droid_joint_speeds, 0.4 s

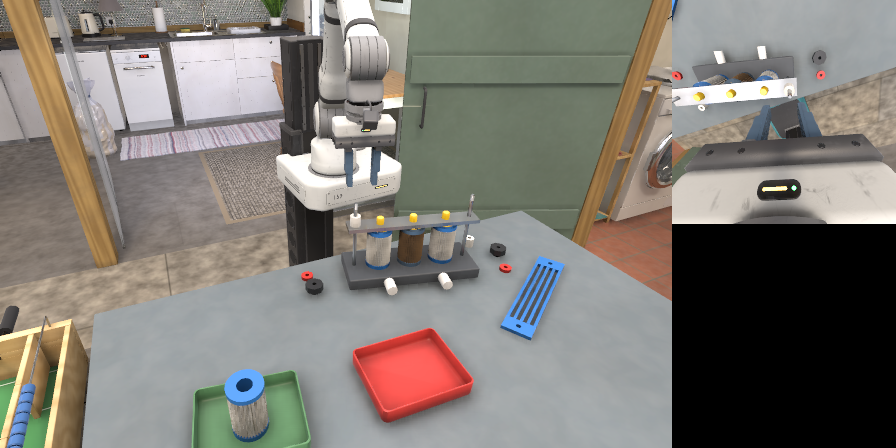R joints 21 17 97 0 66 -2, 534 -181 235, 0 0 -100, -32 -95 0, 38. Torso joints 494. Camera 1187 -577 583, -76 40 -51, 46 89 0

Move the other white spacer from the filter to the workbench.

[0.05, 0.06, 0.03, 0.00, -0.08, -0.06, 0.66, 0.000]
